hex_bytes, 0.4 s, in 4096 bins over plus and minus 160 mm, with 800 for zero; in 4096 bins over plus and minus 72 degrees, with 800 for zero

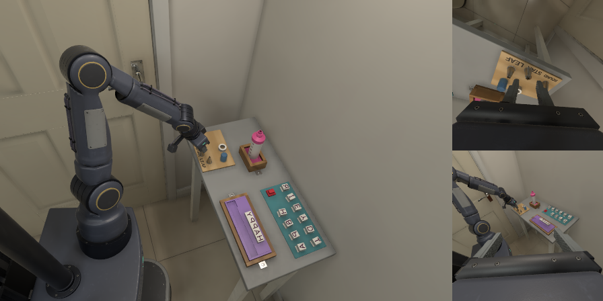R 32 549 64, 15 46 88, 96 14 -23, 110. L 2 872 692, 27 93 26, -69 0 72, 36. Base. Camera 944, 9 79 61, 99 -11 0

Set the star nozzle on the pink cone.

800800800800800800000839804952800800800B7B800800800
